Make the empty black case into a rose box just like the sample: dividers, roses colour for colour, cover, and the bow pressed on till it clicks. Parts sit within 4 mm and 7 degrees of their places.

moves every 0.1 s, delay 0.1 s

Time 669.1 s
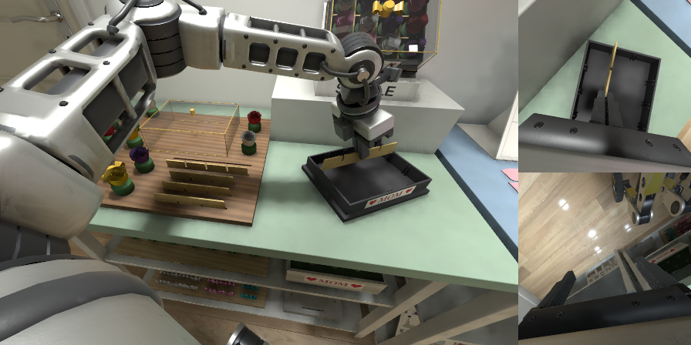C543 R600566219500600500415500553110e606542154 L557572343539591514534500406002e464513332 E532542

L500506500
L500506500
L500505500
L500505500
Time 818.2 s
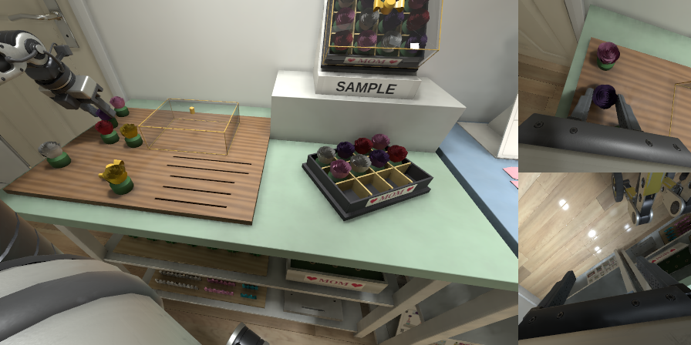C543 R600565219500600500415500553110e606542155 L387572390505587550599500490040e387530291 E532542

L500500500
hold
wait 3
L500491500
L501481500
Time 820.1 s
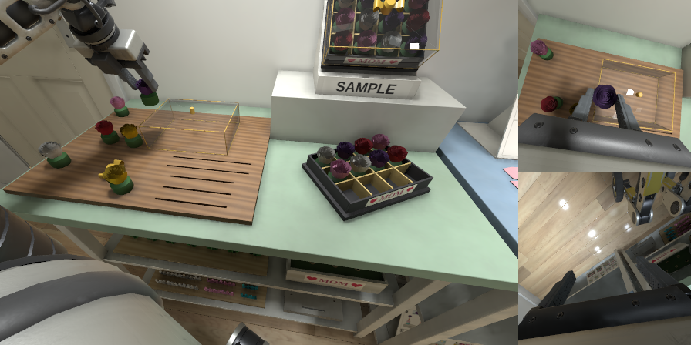C543 R600565219500600500415500553110e606542155 L434547376508587549598501483039e389529296 E532542

L551497484500504500500
L552498484499504500500
L552499484499503500500
L552501485500503500500e522495524
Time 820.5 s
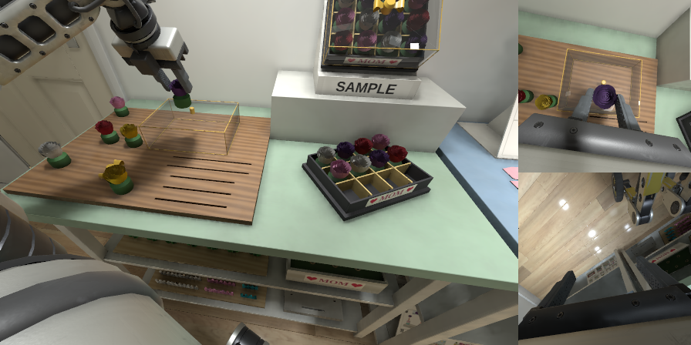C543 R600565219500600500415500553110e606542155 L457545369511587549597500478039e395529305 E532542

L551502485500503500500
L551502484500503499500
L551504484500503500500
L551504484500503500500
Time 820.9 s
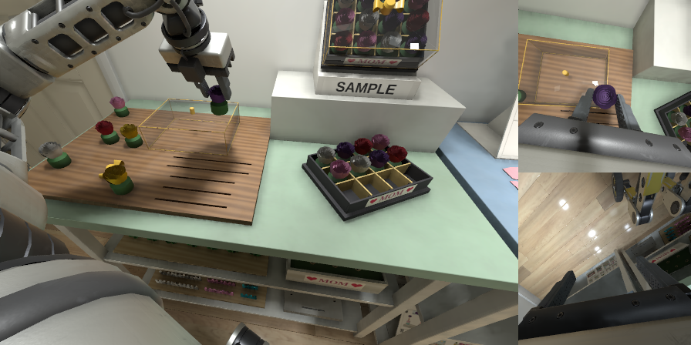C543 R600565219500600500415500553110e606542155 L480546362513587548596500474039e406527317 E532542

L552504484500503500500
L552504484500503499500e542494521
L551504484500503499500e544494518
L551504485500503500500e544493515
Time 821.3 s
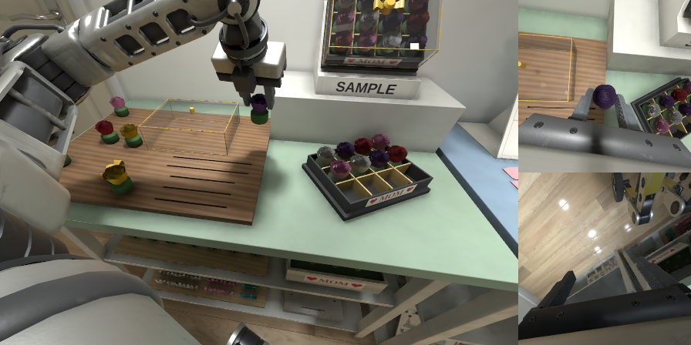C543 R600565219500600500415500553110e606542155 L503548355515587548595500469039e424525328 E532542

L551504484500503500500
L551503484500503500500
L551504484500503499500
L552505484500503499500
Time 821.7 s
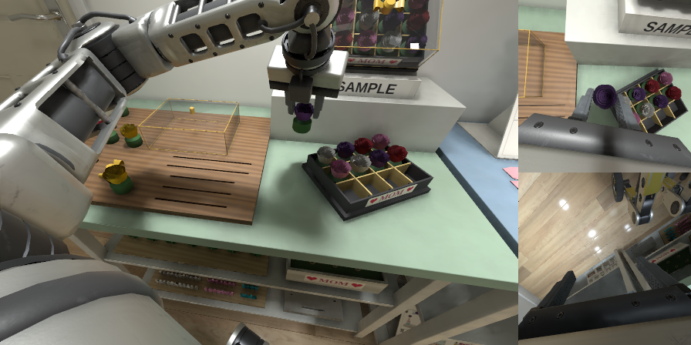C543 R600565219500600500415500553110e606542155 L525549349517587547594501466039e445522333 E532542

L551504484500503500500
L551504484500503500500
L551504484500504499500
L551504484
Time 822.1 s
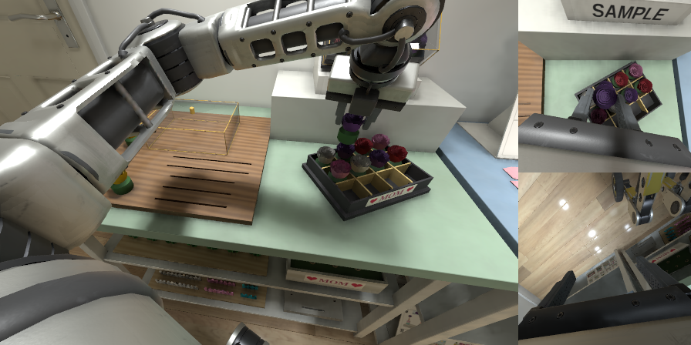C543 R600565219500600500415500553110e606542155 L548551341519587546592500461039e467521333 E532542

L551504485500502499500
L550504485501502500500
L544503487501502500500
L537502489
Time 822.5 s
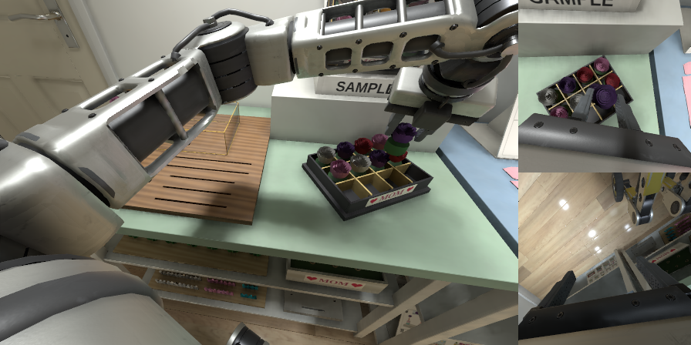C543 R600565219500600500415500553110e606542155 L570553335520587545591501458039e488520326 E532542

L526501492
L516501495
L508500498
hold
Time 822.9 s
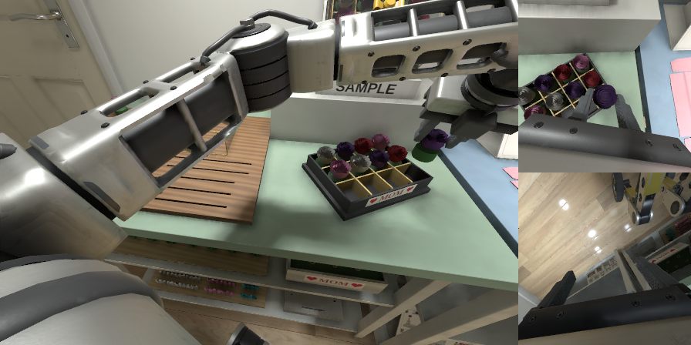C543 R600565219500600500415500553110e606542155 L580554332521587545591501458039e499520319 E532542

hold
hold
hold
L500509501
L500518501
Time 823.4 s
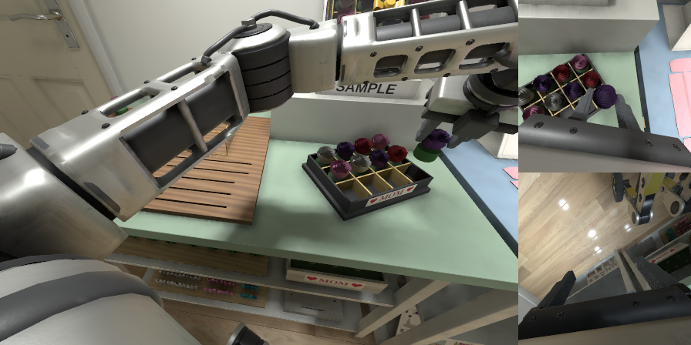C543 R600565219500600500415500553110e606542155 L581554332521587545591500458039e499520318 E532542

L500522500
L500521500
L500518500
L500515500
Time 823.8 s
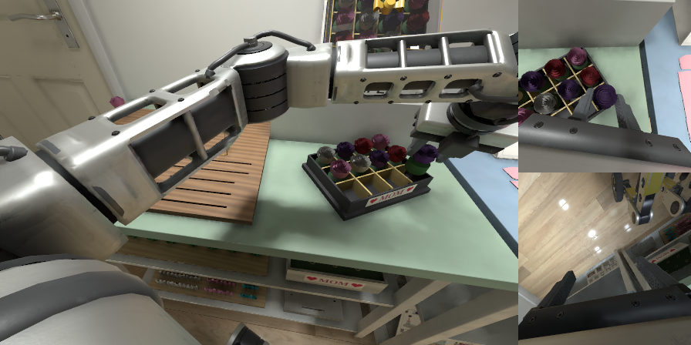C543 R600565219500600500415500553110e606542155 L581564332521587545591501458039e499524319 E532542

L500514500
L499514500
L500512500
L500510500
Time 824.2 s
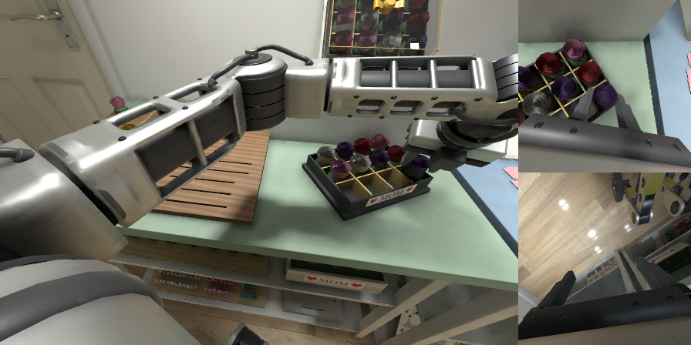C543 R600565219500600500415500553110e606542155 L581570332521587545591500458039e499528320 E532542

L500506500
hold
hold
L500501500500500500515
hold
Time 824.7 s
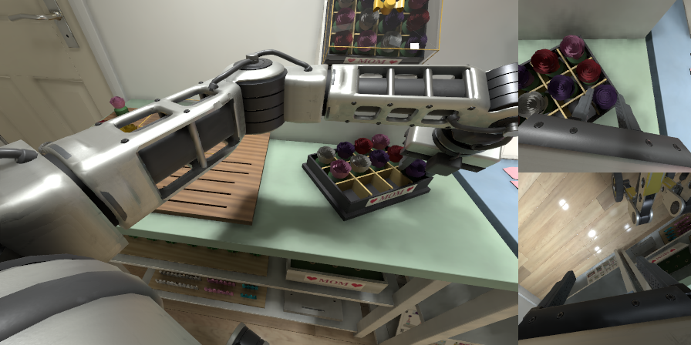C543 R600565219500600500415500553110e606542155 L581572332521587545591500458039e498529320 E532542

hold
hold
L500494500
L500485500
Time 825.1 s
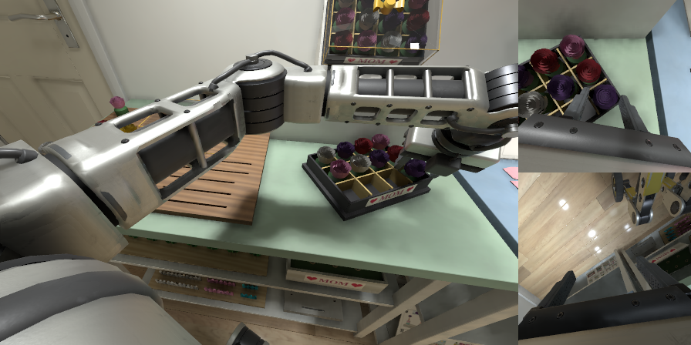C543 R600565219500600500415500553110e606542155 L581572332521587545591500458054e498529320 E532542

L498475500
L493467501
L481466502
L468472502499501500500
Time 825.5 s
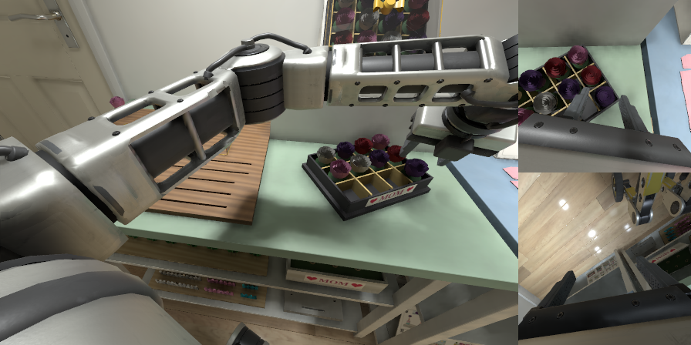C543 R600565219500600500415500553110e606542155 L579562332521587546591500458054e497524320 E532542

L457482504499502500500
L450492505500502500500
L446499504500502501500
L446502504500502501500
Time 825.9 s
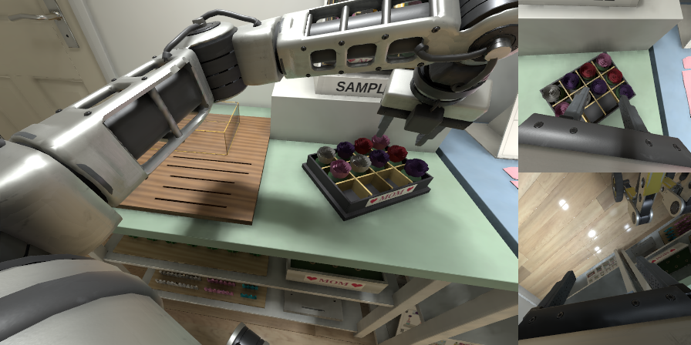C543 R600565219500600500415500553110e606542155 L562553333523586545590500456054e482521329 E532542

L446504504500502500500
L446504504499502500500
L446504504499502501500
L446504504499502501500
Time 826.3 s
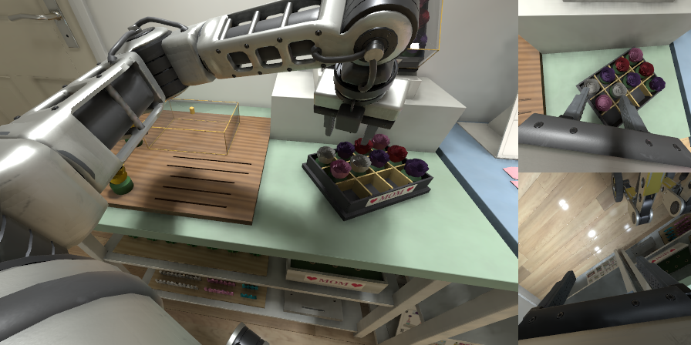C543 R600565219500600500415500553110e606542155 L538554335524586544588499453054e459523334 E532542

L446504504500502501500
L446504504500502501500e439502488
L446504504499502501500e439504482
L446503504499502500500e439507475
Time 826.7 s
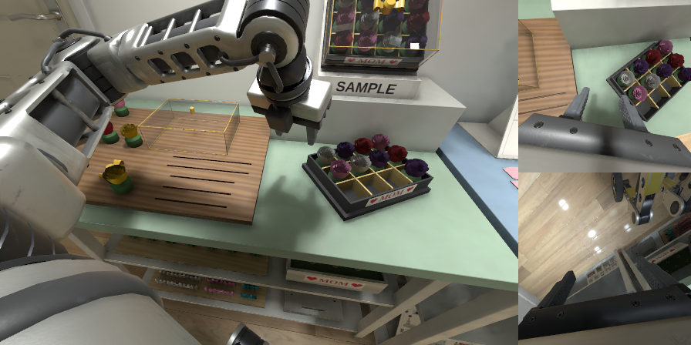C543 R600565219500600500415500553110e606542155 L514555337525586544586500450054e433526331 E532542

L446503504500502500503e441507468
L447503504500502501500e442503461
L447503504500502501500
L447503504500502500500
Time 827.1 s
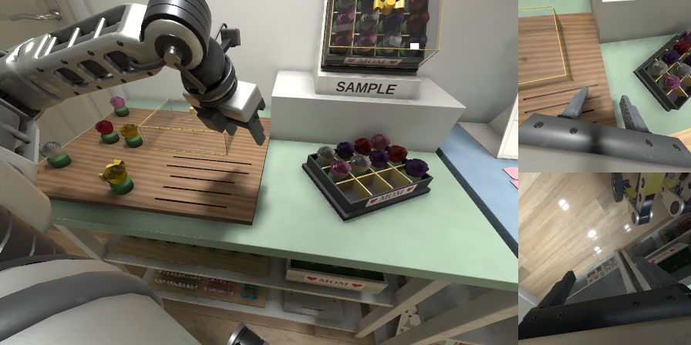C543 R600565219500600500415500553110e606542155 L491556338527586543585500447057e407528317 E532542

L446503504500502500500
L446503504499502500500
L447502504500502501500
L447502504500502501500
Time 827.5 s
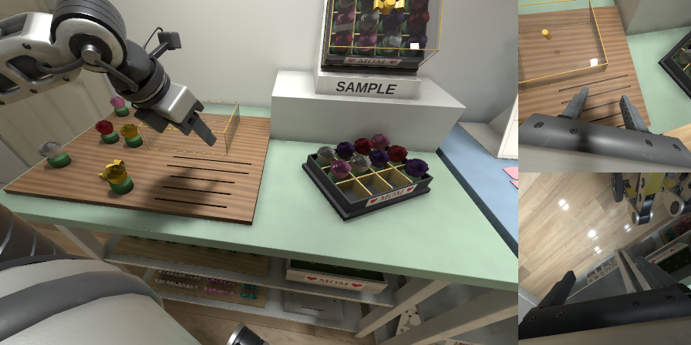C543 R600565219500600500415500553110e606542155 L467558340528587541583499444057e387529292 E532542

L446503505500503500500
L446503505e492508453
L447502504500502501500e496510464
L447503504500502501500e498509469
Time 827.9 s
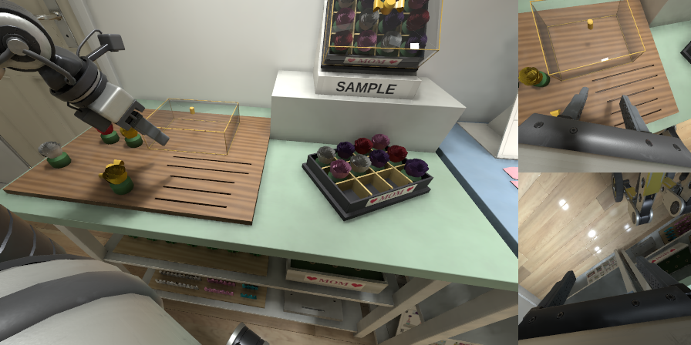C543 R600565219500600500415500553110e606542155 L443558342530586541581500441057e380531268 E532542

L447503504500502500500
L446503504500503500500
L447503504500503501500
L447503504500502501500e501506494
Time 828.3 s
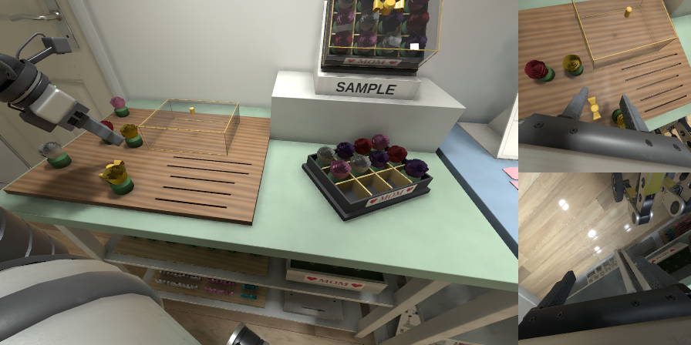C543 R600565219500600500415500553110e606542155 L420560343532586539579499438057e380534257 E532542

L447503504500502501503
L447502505
L451502504
L458502504
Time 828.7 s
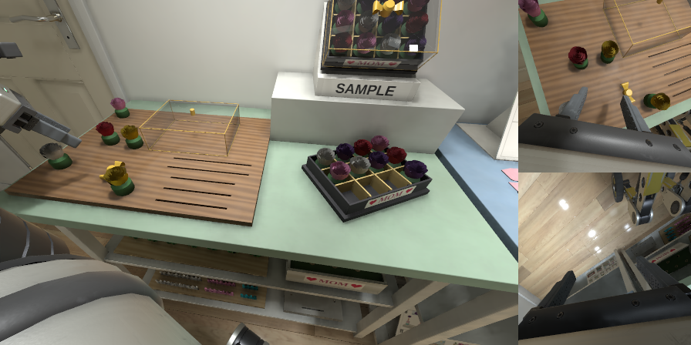C543 R600566219500600500415500553110e606542155 L396562345532586538577500436060e380537255 E532542

L468502503e499501509
Re501501501 L478501502
L488500501
L496500501500500500500
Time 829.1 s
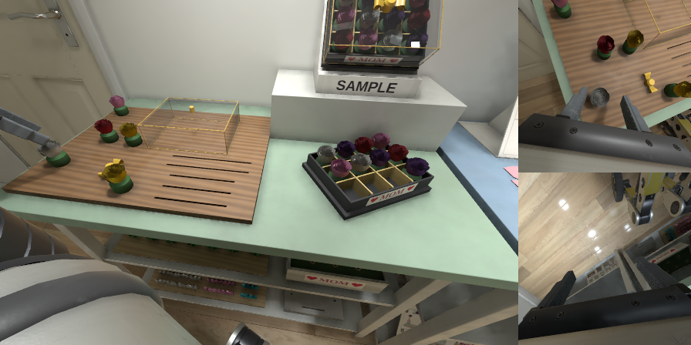C543 R600564219500600500415500553110e606542155 L381561346532587538577500436060e380535258 E532543

hold
L500500500
hold
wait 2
L500507500
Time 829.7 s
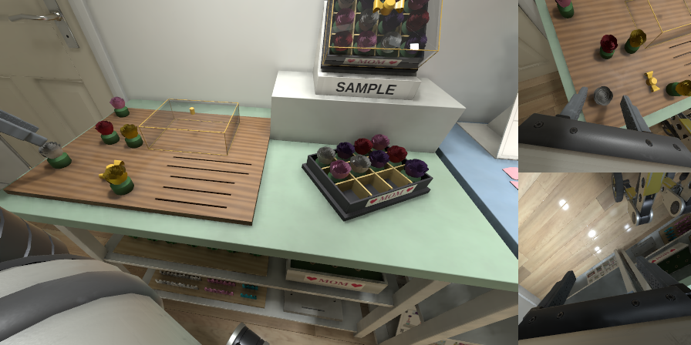C543 R600565219500600500415500553110e606542155 L380562346532587538577500436060e380535258 E532542

L501515500500499500500
L501518500500498500500e501509495
L500517500
L500514500500499500500
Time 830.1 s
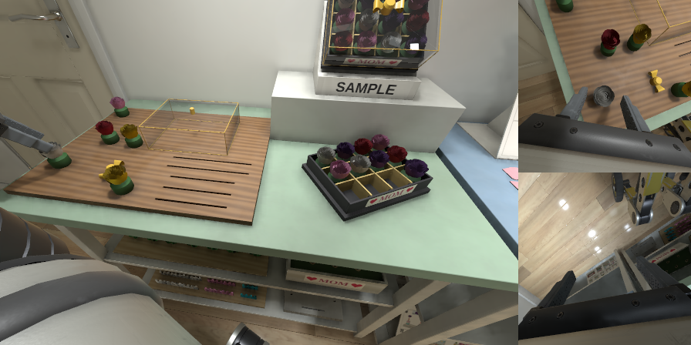C543 R600565219500600500415500553110e606542155 L381567346532587539578500437060e380537257 E532542

L500510500
L500505500
hold
hold
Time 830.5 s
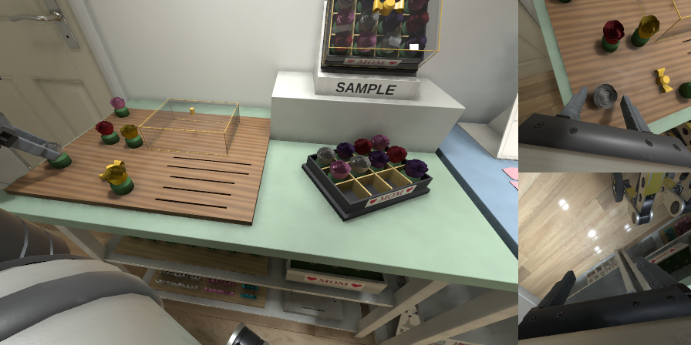C543 R600565219500600500415500553110e606542155 L381572346531587539578500438060e380538256 E532542

L500500500500500500460
L500500500500500500460
L500500500500500500460
L500500500500500500490
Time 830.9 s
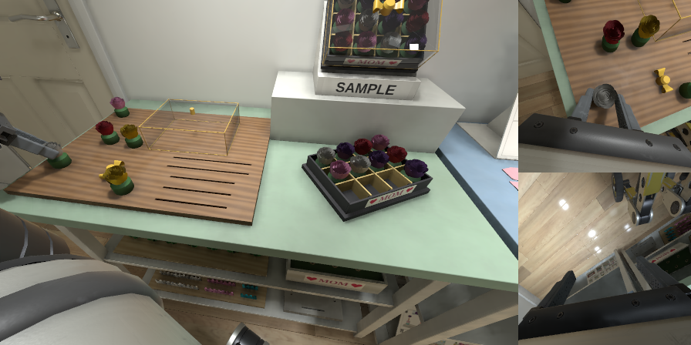C543 R600565219500600500415500553110e606542155 L380572346531587539578500438040e380538256 E532542

L500500500500500500490
L500500500500500500490
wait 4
L500491500
L501482500
L505479500
L513480499
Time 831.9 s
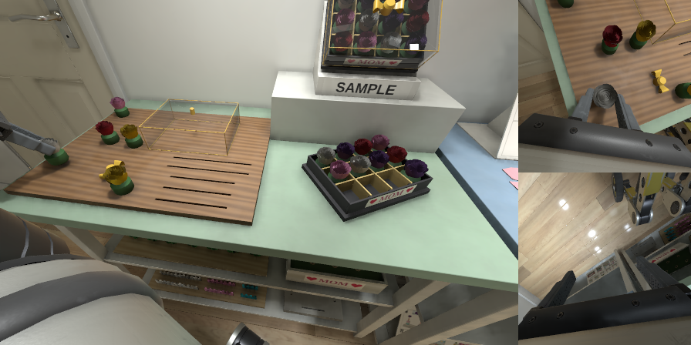C543 R600565219500600500415500553110e606542155 L381568346531587539578500438039e380537256 E532542

L527482497
L541486495500499500500e500499495
L549491495e500501495
L552494495500499500500e500501497
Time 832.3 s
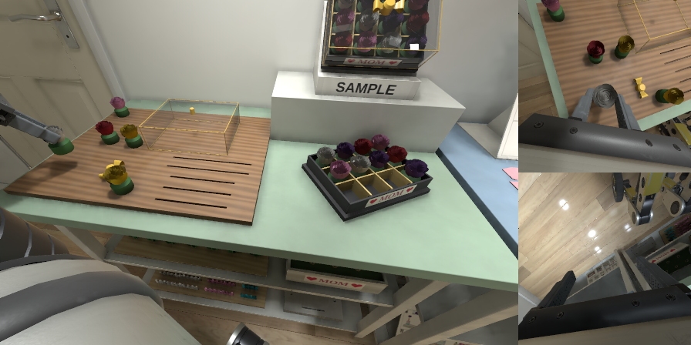C543 R600565219500600500415500553110e606542155 L392560345530587539579500438039e380535255 E532542

L553495495500498499500e500497500
L553496495500498499500e500496506
L553497494500498499500e500496511
L553496494500498500500e499495515
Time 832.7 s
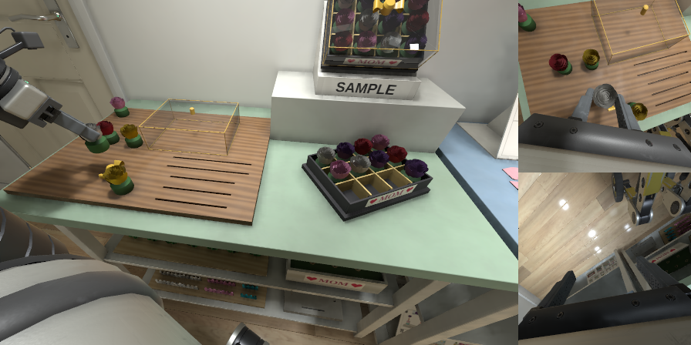C543 R600565219500600500415500553110e606542155 L415558343529587540580500441039e380534255 E532542

L553496494500498500500e500495523
L553496495500498499500
L553496495500498499500
L553496495500498500500
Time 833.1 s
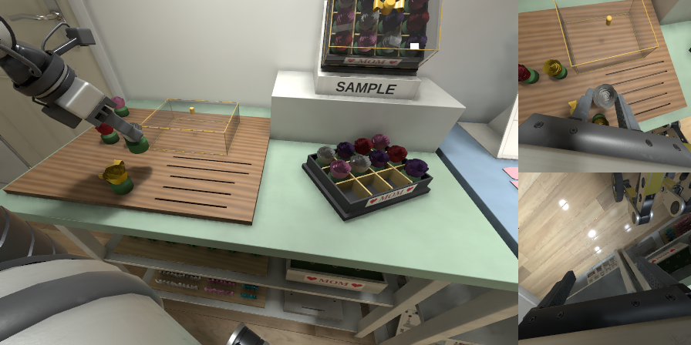C543 R600565219500600500415500553110e606542155 L439556340528587541582500443039e380532265 E532542

L553496495500498500500
L553496494500498499500
L553496494500498499500
L552496495500497500500
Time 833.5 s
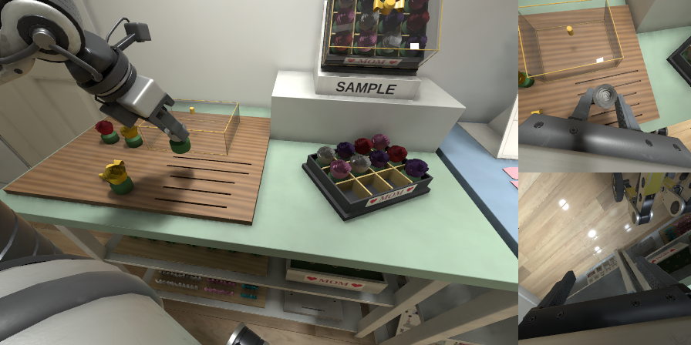C543 R600565219500600500415500553110e606542155 L462554338527587542584500446039e385528287 E532542

L553496495
Re500499500 L553496494500498499500e552500559
L553496494500498499500e557496550
L553496495500498500500
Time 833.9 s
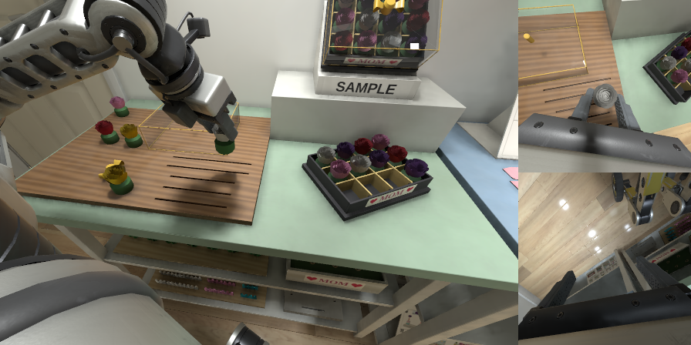C543 R600565219500600500415500553110e606542155 L485553336525587543586500449039e403529314 E532542

L554498495500498500500
L554498494500498500500
L553498493500498499500e562492518
L553499494500498499500e554485511
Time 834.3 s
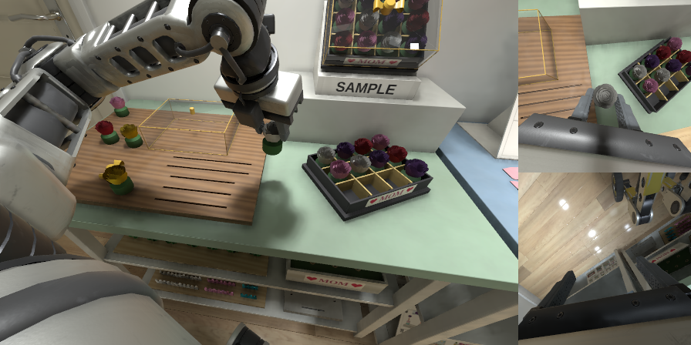C543 R600565219500600500415500553110e606542155 L509552334523587544588501452039e431527331 E532542

L553500495e553484505
L553501494500498500500e555489501
L554502494
L554502494500499499500
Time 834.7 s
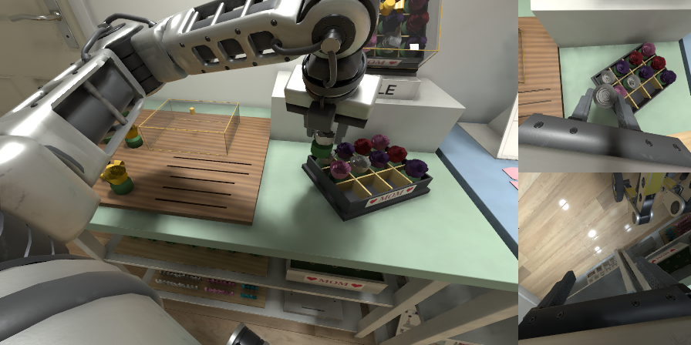C543 R600565219500600500415500553110e606542155 L532552331522587544589501455039e456521334 E532542

L553503495500499499500
L551504495500499499500
L546504495
L538504496
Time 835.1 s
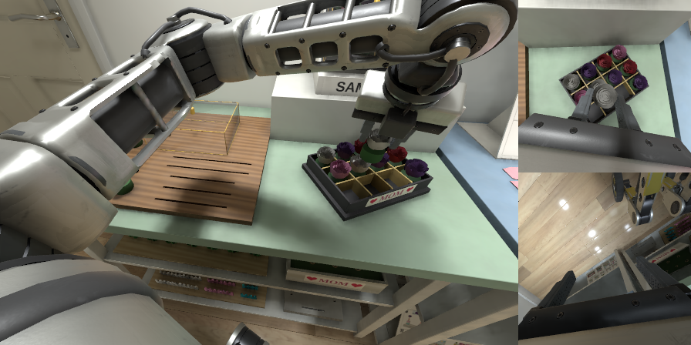C543 R600565219500600500415500553110e606542155 L556553329521587545590500457039e479520330 E532542

L527503498
L517502499
L508501500
L502501500500500500500
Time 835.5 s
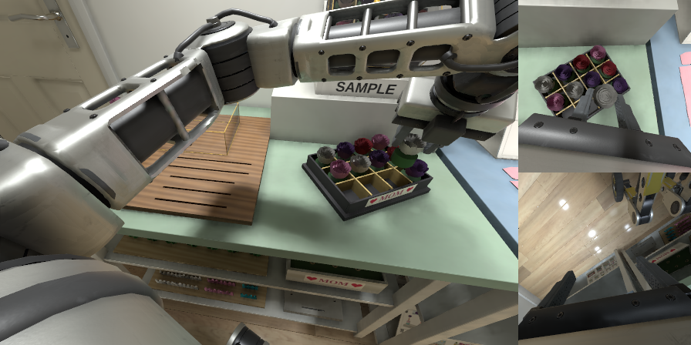C543 R600565219500600500415500553110e606542155 L568554328521587545590500457039e489520325 E532542

hold
hold
hold
L499509500
L499518499
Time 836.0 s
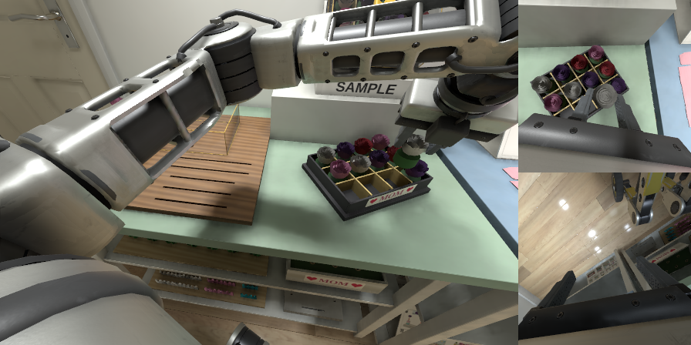C543 R600565219500600500415500553110e606542155 L569554327521587545590500457039e490520325 E532542

L499522500
L500520500
L500518499
L500515500
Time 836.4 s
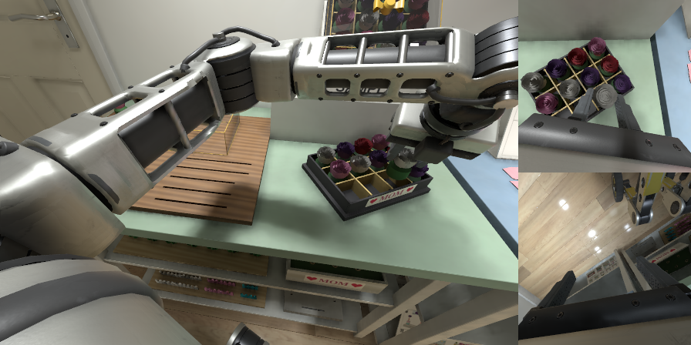C543 R600565219500600500415500553110e606542155 L569563327521587545590500457039e489525326 E532542

L500514500
L500513500
L499512500
L499510500
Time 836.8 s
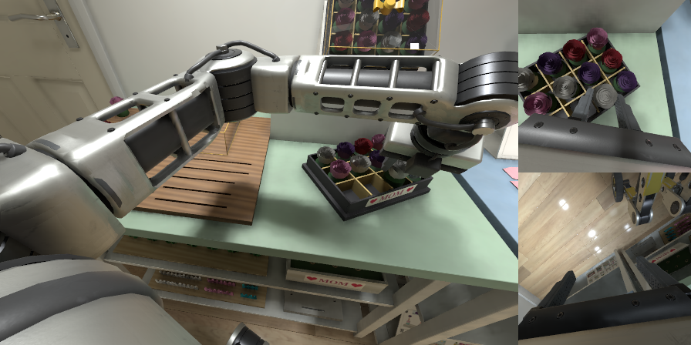C543 R600565219500600500415500553110e606542155 L569569327521587545590500457039e489528326 E532542

L500506500
hold
hold
L500500500
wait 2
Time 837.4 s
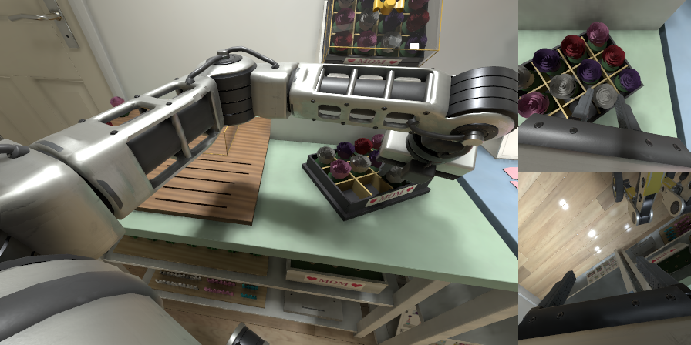C543 R600565219500600500415500553110e606542155 L568572327521587545590500457039e489529326 E532542

hold
L500501500500500500515
hold
L501501500
hold
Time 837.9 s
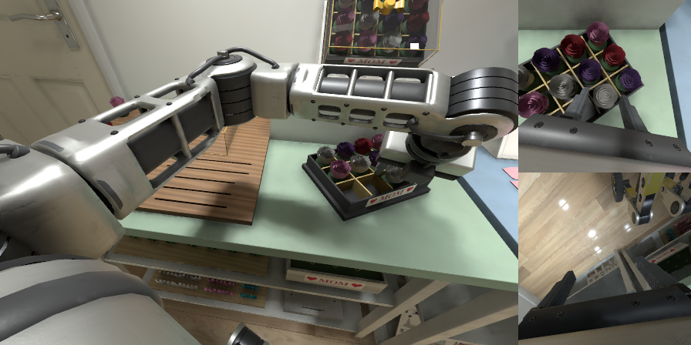C543 R600565219500600500415500553110e606542155 L568572327521587545590500457054e489529326 E532542

L500497500
L499488500
L498477501
L494466503500499500500
